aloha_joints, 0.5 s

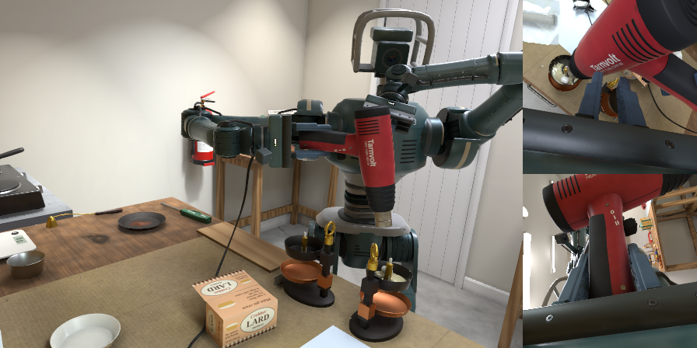R joints 98 80 -97 111 5 64 -2, 374 -188 1262, -8 100 5, 2 6 -100, 44. L joints 130 13 -89 120 -101 75 106, 373 -78 1256, 68 -32 -66, -24 -95 21, 19. Torso joints 463. Base. Camera 1201 -262 1394, -97 -7 -25, -8 100 5
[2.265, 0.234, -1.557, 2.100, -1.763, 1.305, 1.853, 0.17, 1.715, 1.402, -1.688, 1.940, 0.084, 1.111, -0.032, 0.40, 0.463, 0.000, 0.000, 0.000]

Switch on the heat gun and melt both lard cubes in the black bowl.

[2.265, 0.234, -1.557, 2.102, -1.763, 1.305, 1.854, 0.17, 1.707, 1.403, -1.687, 1.943, 0.104, 1.111, -0.057, 0.31, 0.464, 0.000, 0.000, 0.000]
